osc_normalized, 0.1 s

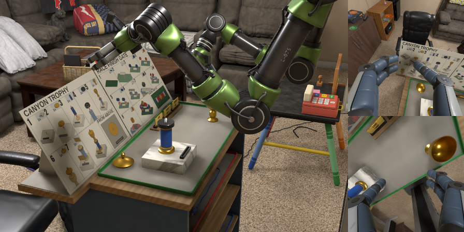R 505 -170 997, 0 1 -100, -49 -87 -1, 87, tips 0 -53 145, 12 52 147, -12 52 147. L 648 319 1229, 81 14 -57, 17 -98 0, 32, tips 0 25 146, 12 -24 147, -12 -24 147. Base. Camera -16 1388 1614, 34 -84 -41, -93 -37 -1

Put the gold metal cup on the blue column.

[-0.020, -0.141, -0.045, 0.003, 0.002, -0.054, -0.39, 0.000, 0.000, 0.000, 0.000, 0.000, 0.000, 0.000, 0.000, 0.000, 0.000, 0.000, 0.000, 0.000, 0.000, 0.000, 0.50, 0.000, 0.000, 0.000, 0.000, 0.000, 0.000, 0.000, 0.000, 0.000, 0.000, 0.000, 0.000]
